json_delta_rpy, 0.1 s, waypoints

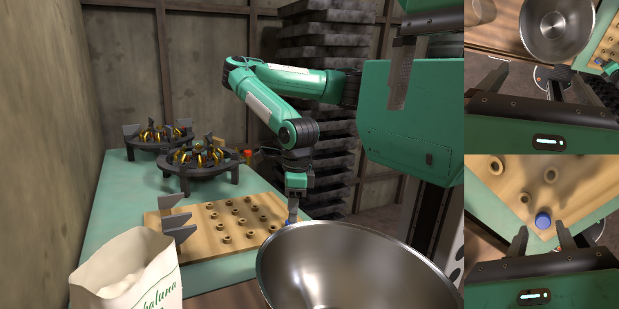R 449 -44 61, -1 -1 -100, -55 -83 1, 48. L 507 280 377, 0 0 -100, 0 -100 0, 110. Base. Camera 828 446 420, -38 -87 -32, -92 40 0

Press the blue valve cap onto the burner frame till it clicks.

{"right": {"position": {"x": 0.4, "y": -1.2, "z": -5.8}, "rotation": {"roll": 0.5, "pitch": -0.6, "yaw": 0.0}}, "left": {"position": {"x": -0.1, "y": -1.3, "z": 0.2}, "rotation": {"roll": 0.1, "pitch": -0.1, "yaw": 0.0}}, "base": {"forward": 0.1, "left": -0.4, "turn_left": 0.0}}
